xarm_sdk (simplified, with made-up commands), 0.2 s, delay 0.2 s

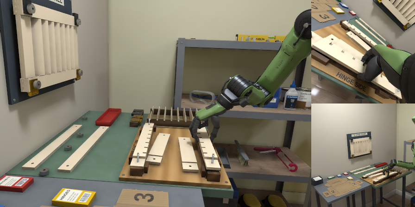R 399 -337 47, 1 -3 -100, 77 -64 2, 34, tips 14 22 124, 23 71 125, 6 71 126, -11 43 56. Base. Camera 1033 204 364, -58 -78 -23, -80 59 4
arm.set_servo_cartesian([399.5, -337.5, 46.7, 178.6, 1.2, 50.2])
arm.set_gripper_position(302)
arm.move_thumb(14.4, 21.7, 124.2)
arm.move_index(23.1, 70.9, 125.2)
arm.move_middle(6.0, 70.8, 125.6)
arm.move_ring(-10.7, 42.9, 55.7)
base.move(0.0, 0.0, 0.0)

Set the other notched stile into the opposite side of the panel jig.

arm.set_servo_cartesian([397.9, -335.6, 34.8, 179.7, 0.8, 49.8])
arm.set_gripper_position(170)
arm.move_thumb(16.2, 49.8, 115.3)
arm.move_index(21.7, 56.3, 121.3)
arm.move_middle(5.3, 55.1, 120.3)
arm.move_ring(-10.7, 42.9, 55.6)
base.move(-0.1, 0.0, 0.0)
